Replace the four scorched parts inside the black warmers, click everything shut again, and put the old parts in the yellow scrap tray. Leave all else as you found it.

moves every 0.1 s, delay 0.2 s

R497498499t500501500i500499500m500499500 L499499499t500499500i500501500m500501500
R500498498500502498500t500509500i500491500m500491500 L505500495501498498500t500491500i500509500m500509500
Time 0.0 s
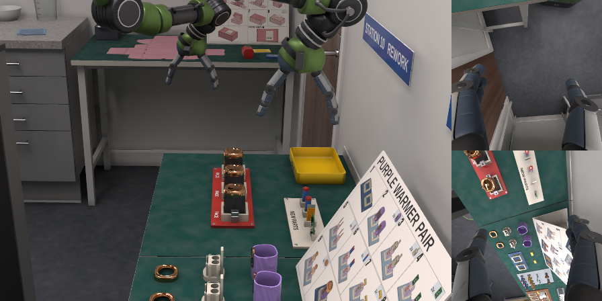C524 R540605539500600500598500480126t500425646i512574647m488574647e476522521 L477637700500600500402500520126t500575645i512426647m488426647e434572635

R506497496499505495500t500512500i500488500m500488500 L514503488503496495500t500488500i500512500m500512500
R514495492499510491500t500511499i500489499m500489499 L528506476506492491500t500489500i500511500m500511500
R520491487499515486500t500510499i500490499m500490499 L542508463508488487500t500489500i500511500m500511500
R521486482499521482500t500511500i500489500m500489500 L550509451509483484500t500489500i500511500m500511500
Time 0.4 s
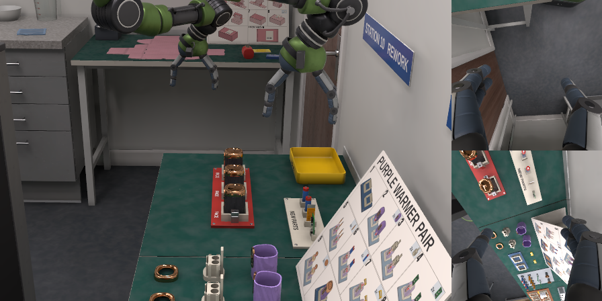C524 R542605539503600499597497477111t500435646i512563647m488563647e475523521 L479638699503600502402502517112t500565646i512436647m488436647e434573635

R517482476500527479500t500512500i500488500m500488500 L552508443509480482500t500489500i500511500m500511500
R506480472501531478500t500512500i500488500m500488500 L550506436507477481500t500489500i500511500m500511500
R492480470503535479500t500512500i500488500m500488500 L546504429505474480500t500489500i500511500m500511500
R476485469505537482500t500504500i500497500m500497500 L542501423502472481500t500495500i500504500m500504500
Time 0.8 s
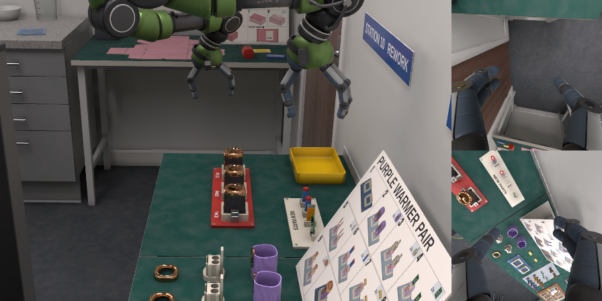C524 R549601533521598495587479456084t500449645i512550647m488550647e468536517 L495641684518597514402518501086t500552646i512449647m488449647e432574629

R462493470506537487500t500516498i500488499m500488499 L536499419499470482500t500492499i500507499m500507499
R452504473507535492500t500502500i500499500m500499500 L530496416497469484500t500498500i500502500m500502500
R446513477508533497500t500516498i500487499m500487499 L522494413494468486500t500494500i500505500m500505500
R444521481509531501500t500497501i500501501m500501501 L516492411491467489500t500480496i500516498m500516498
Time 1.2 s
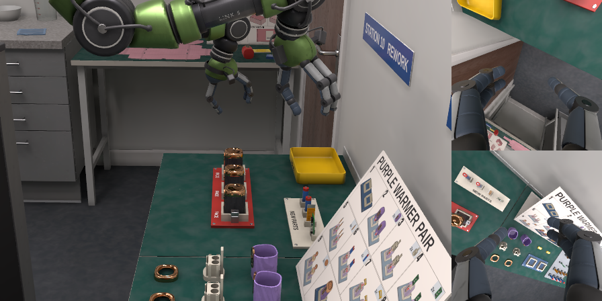C524 R541597522536593487554469422058t500463645i512538646m488538646e446559510 L510641658532591526413539469066t500542645i512459646m488459646e427576620

R443527485509528504500i500502500m500502500 L509490409489467491500t500495500i500504500m500504500
R443531489509527506500 L502488409487468494500t500505500i500497500m500497500
R442534492508525508500 L495487409485469497500
R442535495508524509500i500501500m500501500 L489486410484471501500
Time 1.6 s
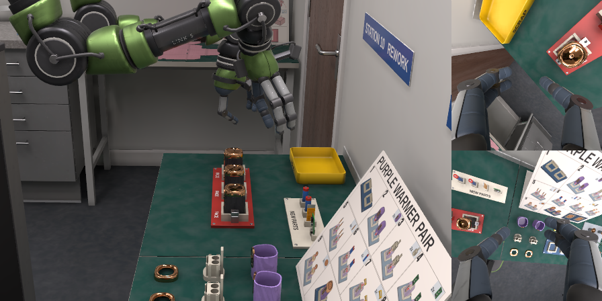C524 R525604517530594486530477408059t500462646i512538647m488538647e432568508 L515639633532590529432543441048t500532645i512467646m488467646e424576617

R442535497508523510500t500499500 L484484410483472504500
R445534498508522511500 L479483412482474506500
R448531500508520511500 L473482415482476509500
R453527501507518510500 L471482422483479510500
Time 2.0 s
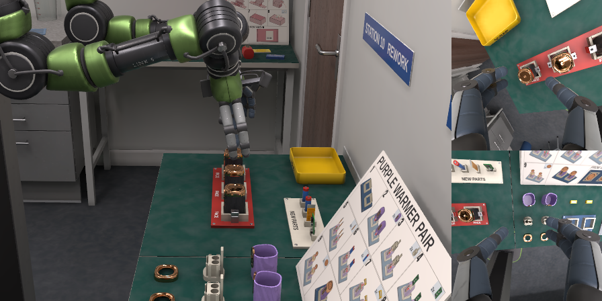C524 R507615516517598488506487401062t500460646i512539646m488539646e415574506 L511635605523594524455532417062t500540645i512461646m488461646e421577614

R459523502506515509500 L471482431485482511500
R466518502505512508500 L473484444487486510500
R474514503504510506500 L478487457490490509500
R481509502503507504500 L484490471493493507500
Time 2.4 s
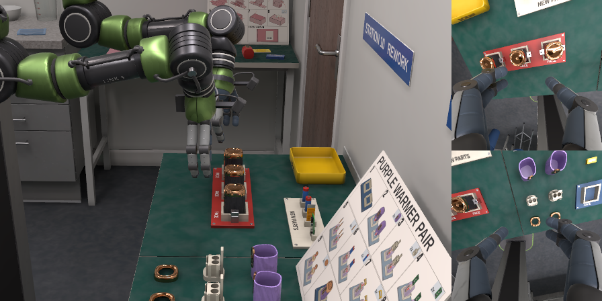C524 R493624516505600494488494401062t500460646i512539646m488539646e403576506 L502630581509599511473513405062t500540645i512461646m488461646e419577614

R489505502 L490494483
R494502501
hold
hold
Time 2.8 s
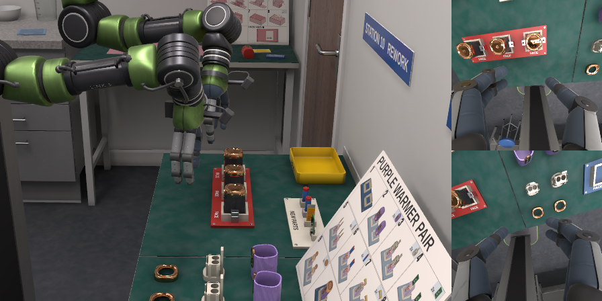C524 R487627517500600497480497402062t500460646i512539646m488539646e398577506 L497627571501600504480504402062t500540645i512461646m488461646e419577613

hold
hold
hold
hold
R498499500 L499499501
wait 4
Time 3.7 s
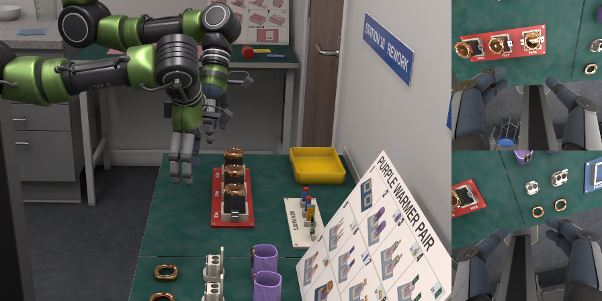C524 R486627517500600497480497402062t500460646i512539646m488539646e397577506 L497627571500600504480504402062t500540645i512461646m488461646e419577613

B504507507
B510520520
B517534533
B522543542
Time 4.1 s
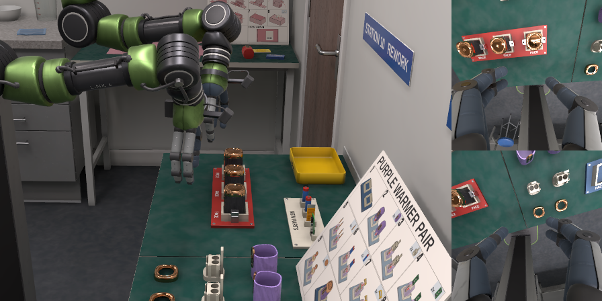C524 R488627519500600497482497402062t500460646i512539646m488539646e398577507 L498626573501600504482504402062t500540645i512461646m488461646e419577614

B524548546
R502500504 L502501503499500500500 B522546544
B518538537
B512524525
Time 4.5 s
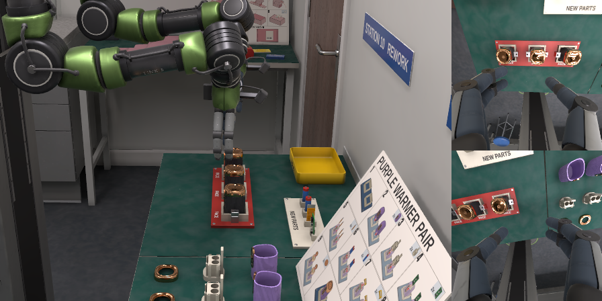C524 R507627552500600497495497400062t500460646i512539646m488539646e416577525 L510627607500600504494504400062t500540645i512461646m488461646e425577634

B505510511
hold
L498498494
hold
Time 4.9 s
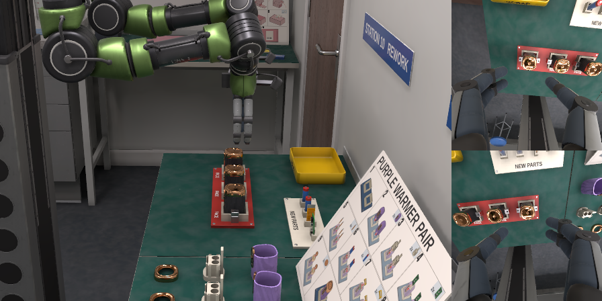C524 R513627568500600496501496400062t500460646i512539646m488539646e426577538 L512627623500600503501503400062t500540645i512461646m488461646e426577647

hold
hold
hold
hold
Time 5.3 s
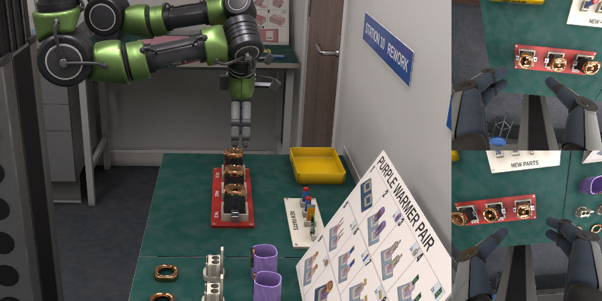C524 R512627565500600497501497400062t500460646i512539646m488539646e427577538 L512627620500600504500504400062t500540645i512461646m488461646e426577647

R497499498500500500500
hold
hold
hold
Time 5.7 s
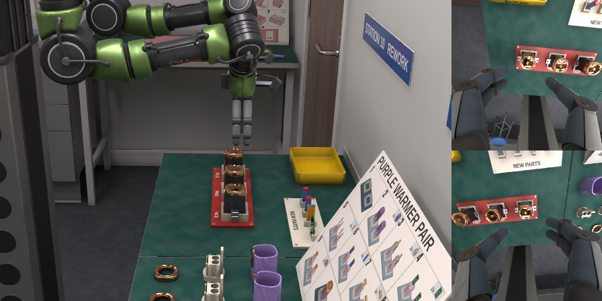C524 R512627567500600497501497400062t500460646i512539646m488539646e427577538 L512627621500600503501503400062t500540645i512461646m488461646e426577647

hold
hold
R499501500 L499501500
R498507500e500508500 L498507500e500508500
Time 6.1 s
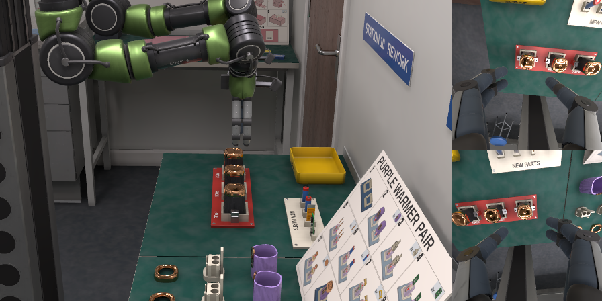C524 R512627566500600497501497400062t500460646i512539646m488539646e427577538 L512627621500600504500504400062t500540645i512461646m488461646e427577647

R498516499e501517500 L498516499e501517500
R499525500e501525500 L499525500e501525500
R499532500e501528500 L500532500e501528500
R500533500e501529500 L500533500e501529500
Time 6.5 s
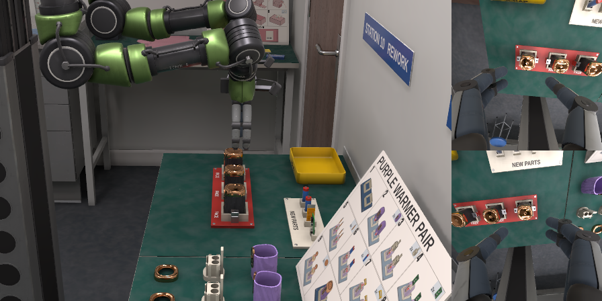C524 R512630566500600497501497400062t500460646i512539646m488539646e427579538 L512630621500600504500504400062t500540645i512461646m488461646e426579647

R499531500e500529500 L499531500e500529500
R499530500e500529500 L499529500e500529500
R498528500e500529500 L498528500e500529500
R499526500e501529500 L499526500e501529500
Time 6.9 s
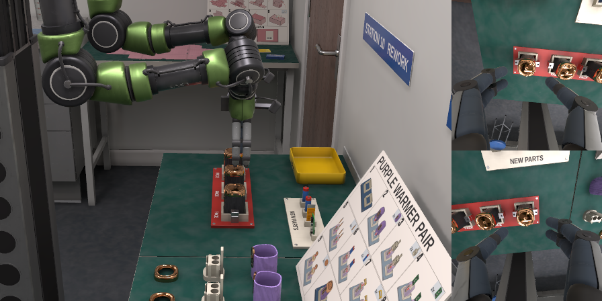C524 R512640566500600497501497400062t500460646i512539646m488539646e427588538 L512640621500600504501504400062t500540645i512461646m488461646e426588647

R499520500e501527500 L499521500e501527500
R499512500e501519500 Le501519500
hold
hold
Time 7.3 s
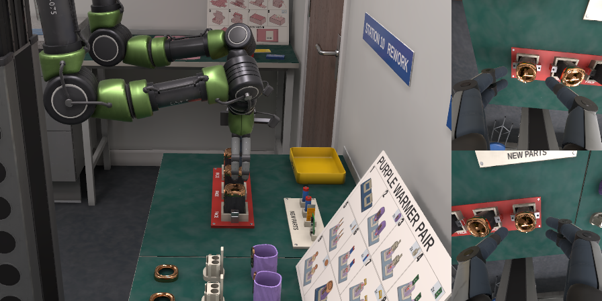C524 R512648566500600497501497400062t500460646i512539646m488539646e427597538 L512648621500600504500504400062t500540645i512461646m488461646e426597647

hold
hold
R499501500 L498501500
R496505501 L495505501
R492510501 L491510501
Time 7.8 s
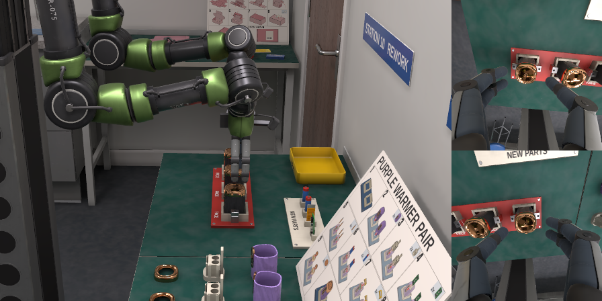C524 R512649566500600497501497400062t500460646i512539646m488539646e427599538 L512649621500600504500504400062t500540645i512461646m488461646e426599647

R491513501 L490514501500499500500
R492513501500499500500 L491514501
R494510500 L493510501
hold
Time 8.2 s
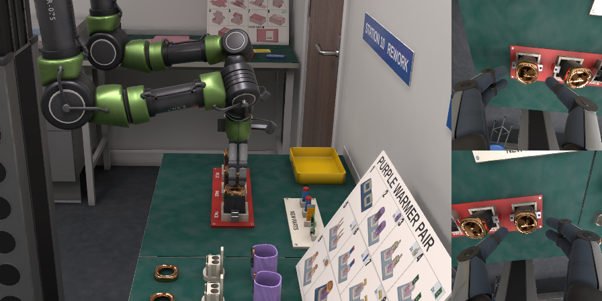C524 R511652567500600497501497400062t500460646i512539646m488539646e425599538 L510652621500600504501504400062t500540645i512461646m488461646e425599647

hold
hold
L499500500
hold
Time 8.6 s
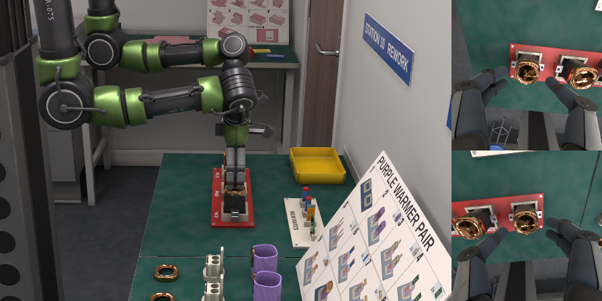C524 R510654566500600497501497400062t500460646i512539646m488539646e424599537 L509654622500600504501504400062t500540645i512461646m488461646e423599647

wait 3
R500507500 L499508500
R501514500 L499515500
R501518500 L499519500
R500517500 L499518500
R499512500 L499512500
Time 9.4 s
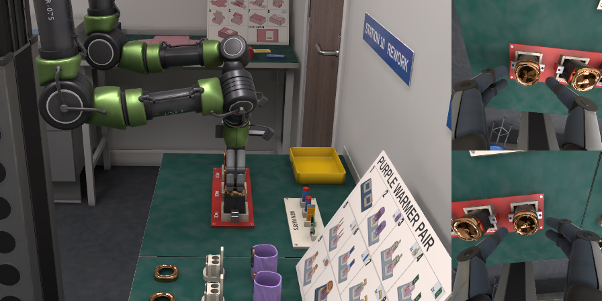C524 R510656566500600497502497400062t500460646i512539646m488539646e425599538 L509656622500600504501504400062t500540645i512461646m488461646e423599647

hold
L499502500
hold
hold
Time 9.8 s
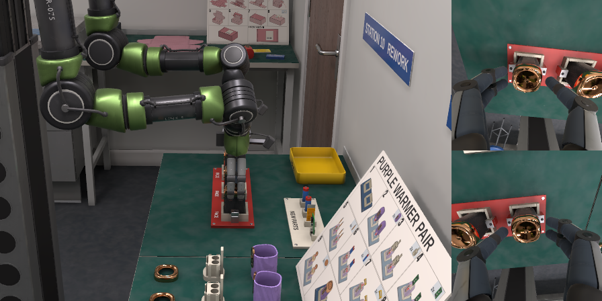C524 R510660567500600497501497400062t500460646i512539646m488539646e425599538 L509661622500600504501504400062t500540645i512461646m488461646e423599647

hold
Rt500508500i500492500m500492500 Lt500492500i500508500m500508500
Rt500512500i500488500m500488500 Lt500488500i500512500m500512500
Rt500512500i500488500m500488500 Lt500488500i500512500m500512500
Rt500501500i500501500m500501500 Lt500499500i500500501m500500501
Rt500510497i500495499m500495499 Lt500491498i500505499m500505499
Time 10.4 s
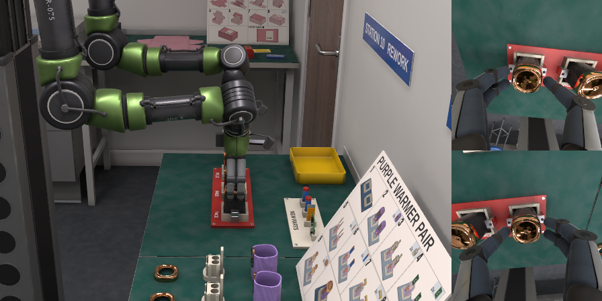C524 R510661567500600497501497400050t500466646i512533647m488533647e425599538 L509661622500600504501504400050t500534645i512467646m488467646e423599647

Rt500525491i500484495m500484495 Lt500476492i500517495m500517495
Rt500537483i500473491m500473491 Lt500464484i500528490m500527490
Rm500474491 Lm500526491
Rt500537483i500471490m500471490 L499499501t500463483i500529490m500529490
Lt500464484
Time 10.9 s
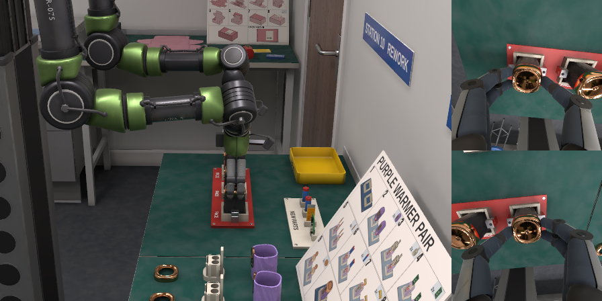C524 R510661567500600497501497400042t500470645i512529646m488529646e425599538 L509661621500600503501503400042t500530644i512471646m488471646e423599647

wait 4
R499496499 L499497501
R499493499 L499493501
R499487499 L499487501
R499482499 L499481501
R497477500 L497477500
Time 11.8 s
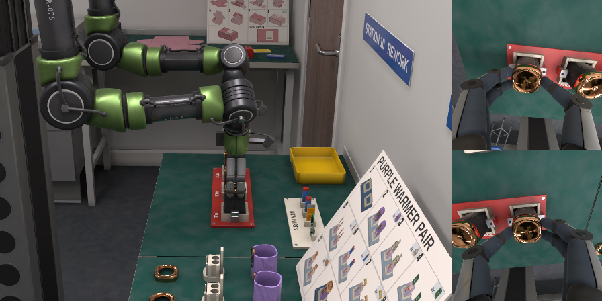C524 R510660567500600497501497400041t500471644i512529646m488529646e425599538 L509660622500600504501504400042t500529644i512471646m488471646e423599647

R494474500 L493474500
R490473500 L489473500
R486475500 L486476500
R485479500 L486479499
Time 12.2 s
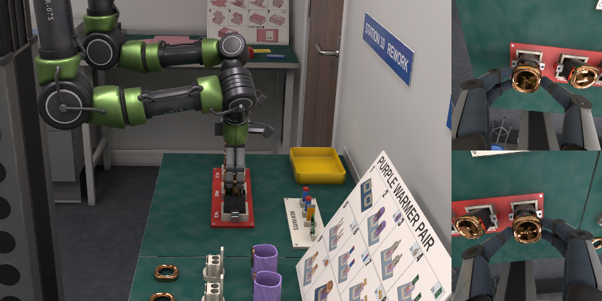C524 R509653567500600497501497400041t500471644i512529646m488529646e424599537 L508653622500600503501503400042t500529644i512471646m488471646e422599647

R486483500 L487483499
R490488500 L490488500
L493493500
hold
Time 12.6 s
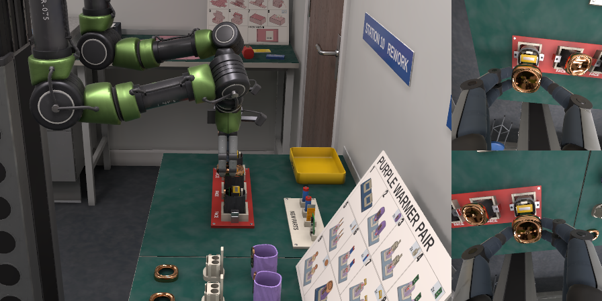C524 R505646567500600497501497400041t500471644i512529646m488529646e420599537 L504647622500600504501504400042t500529644i512471646m488471646e419599648

hold
hold
hold
hold
R499499500
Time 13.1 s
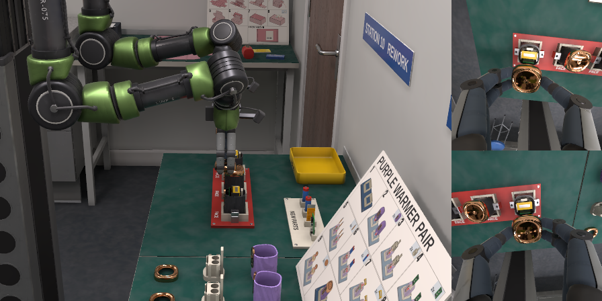C524 R504645567500600497501497400041t500471644i512529646m488529646e420599537 L503645622500600504501504400042t500529644i512471646m488471646e418599648

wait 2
R490501499 L489503500
R479504499 L477509500
R464510499 L463521500499500500500
R455517499501500500500t500535484i500470489m500470489 L455532500
R451528499 L458546499
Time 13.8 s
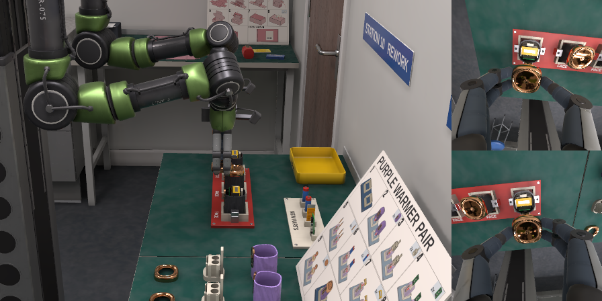C524 R501646566500600497501497400041t500471644i512529646m488529646e417599536 L499647622500600503501503400042t500529644i512471646m488471646e415599648

R455538499 L467556499499500500500
R465548499501500500500 L480559500
R477554499 L489555500
R487553499 L495544500
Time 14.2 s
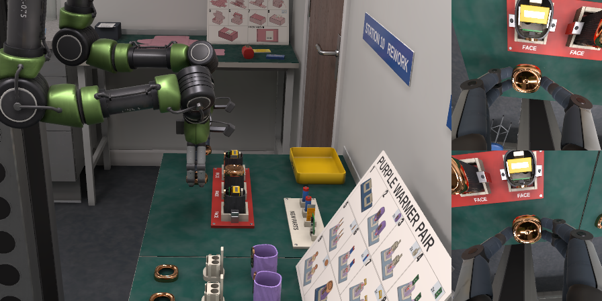C524 R486655566500600497501497400041t500471644i512529646m488529646e404598534 L487662621500600502501502400042t500529644i512471646m488471646e403598650

R494547500 L498533500
R496537500 L499520500
R498527500
hold
